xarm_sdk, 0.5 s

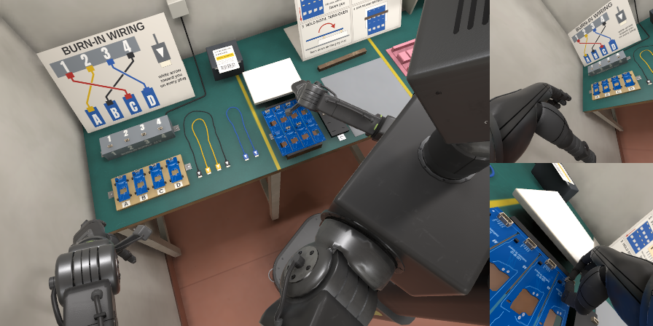R 450 -301 828, -1 -20 -98, 85 -52 9, 0, tips 14 31 90, 16 46 92, 6 38 54, -8 36 48, -18 35 44. L 413 386 1157, 0 0 -100, -100 0 0, 81, tips 13 10 103, 18 -89 104, 3 -90 105, -11 -90 102, -24 -88 86. Base. Camera 113 267 1738, 33 -26 -91, -76 -65 -9
right.set_servo_cartesian([450.3, -301.2, 828.1, 174.6, 9.9, 57.8])
right.set_gripper_position(0)
right.move_thumb(14.5, 31.1, 90.0)
right.move_index(15.6, 45.7, 91.6)
right.move_middle(5.5, 37.8, 53.9)
right.move_ring(-8.3, 35.5, 48.1)
right.move_little(-18.3, 34.9, 43.9)
left.set_servo_cartesian([413.1, 386.1, 1156.6, 179.9, -0.1, -90.0])
left.set_gripper_position(850)
left.move_thumb(12.6, 10.4, 103.3)
left.move_index(17.7, -89.0, 104.3)
left.move_middle(3.3, -89.5, 105.3)
left.move_ring(-10.6, -90.1, 102.1)
left.move_little(-23.7, -87.9, 85.7)
base.move(0.0, 0.0, 0.0)

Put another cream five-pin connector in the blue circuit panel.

right.set_servo_cartesian([451.1, -298.6, 827.2, 174.6, 9.9, 57.8])
right.move_thumb(15.3, 35.3, 88.2)
right.move_index(16.6, 40.9, 88.9)
right.move_middle(5.5, 37.8, 53.8)
right.move_ring(-8.3, 35.6, 47.8)
right.move_little(-18.0, 35.0, 44.0)
left.set_servo_cartesian([413.4, 385.8, 1156.6, 180.0, -0.1, -90.0])
